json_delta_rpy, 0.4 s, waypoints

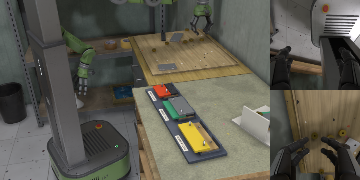R 653 -279 927, 0 0 -100, -91 41 0, 33, tips 18 -24 147, 18 24 147, -18 24 146, -18 -25 147. L 59 189 552, -42 0 -91, 0 -100 0, 126, tips 18 74 147, 18 -74 147, -18 -74 147, -18 74 147. Base. Camera -452 -1395 1465, 44 74 -50, 84 -53 -5

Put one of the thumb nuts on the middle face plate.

{"right": {"position": {"x": -0.1, "y": 0.2, "z": -35.0}, "thumb": {"thumb_x": -0.1, "thumb_y": -0.2, "thumb_z": 0.1}, "index": {"index_x": 0.0, "index_y": -0.1, "index_z": -0.2}, "middle": {"middle_x": 0.0, "middle_y": 0.4, "middle_z": 0.0}, "ring": {"ring_x": 0.0, "ring_y": 0.1, "ring_z": -0.3}}, "left": {"position": {"x": 0.1, "y": 0.0, "z": 0.0}}, "base": {"forward": 0.1, "left": 0.0, "turn_left": 0.0}}
